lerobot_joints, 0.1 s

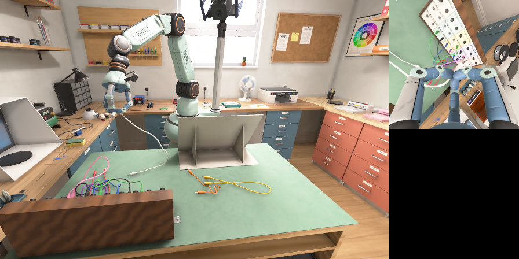R joints 39 16 97 31 39 6, 504 -313 1157, 52 -6 -85, 35 -89 28, 1, tips 0 -9 133, 6 3 130, -8 6 133. Torso joints 307. Base. Camera 1138 -112 1339, -92 13 -38, 13 99 1
{"j1.pos": 39.1, "j2.pos": 15.6, "j3.pos": 97.2, "j4.pos": 31.0, "j5.pos": 39.4, "j6.pos": 6.4, "grip.pos": 1, "thumb_x.pos": 0.0, "thumb_y.pos": -9.5, "thumb_z.pos": 133.1, "index_x.pos": 5.5, "index_y.pos": 3.4, "index_z.pos": 130.4, "middle_x.pos": -8.3, "middle_y.pos": 6.0, "middle_z.pos": 133.3, "t1.pos": 307.3, "forward.pos": 0.0, "left.pos": 0.0, "turn_left.pos": 0.0}

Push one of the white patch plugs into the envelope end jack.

{"j1.pos": 39.4, "j2.pos": 19.2, "j3.pos": 96.6, "j4.pos": 32.3, "j5.pos": 38.3, "j6.pos": 4.7, "grip.pos": 0, "thumb_x.pos": 0.0, "thumb_y.pos": -5.6, "thumb_z.pos": 130.6, "index_x.pos": 4.4, "index_y.pos": 2.3, "index_z.pos": 129.7, "middle_x.pos": -3.3, "middle_y.pos": 2.1, "middle_z.pos": 129.7, "t1.pos": 307.4, "forward.pos": 0.0, "left.pos": 0.1, "turn_left.pos": 0.0}
